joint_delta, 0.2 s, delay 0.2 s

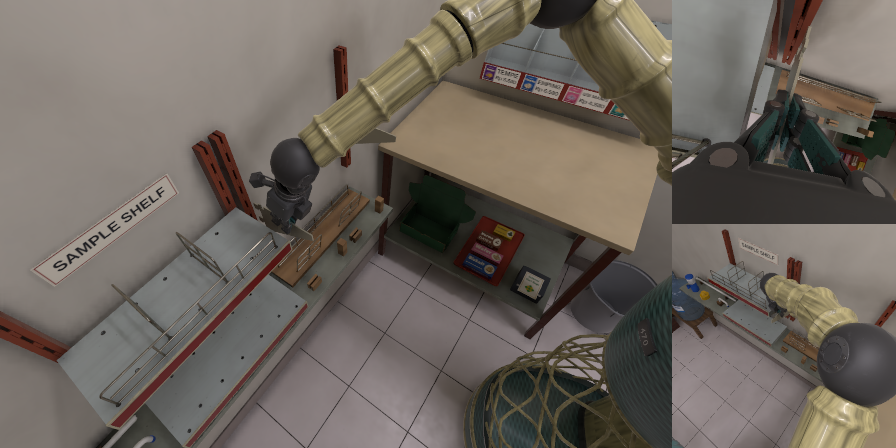R joints 130 12 35 84 -60 -52 70, 915 -86 326, 32 -11 -94, -35 -94 -1, 3. Torso joints 627. Base. Camera 617 352 951, 22 -58 -79, -96 -29 -6

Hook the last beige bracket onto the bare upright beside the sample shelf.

R486497511475497489492497 B500500500
